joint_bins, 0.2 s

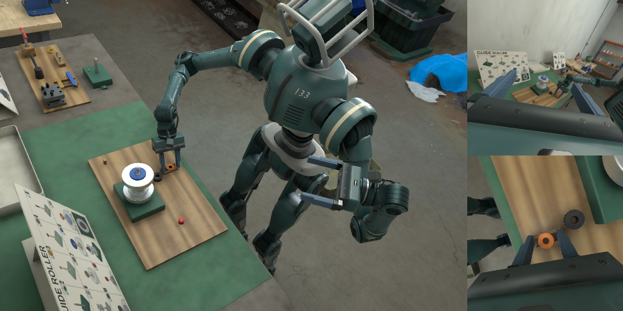R joints 39 51 -57 107 -108 71 -36, 422 -179 32, 7 36 -93, 98 -17 0, 46. L joints 5 38 54 132 -65 84 -15, 328 307 423, 62 -78 -7, -78 -62 6, 110. Torso joints 481. Base. Camera 918 606 1095, -50 -48 -72, -79 59 15

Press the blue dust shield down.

128 128 128 127 128 128 128 106 128 128 128 128 128 128 128 255 128 128 128 128
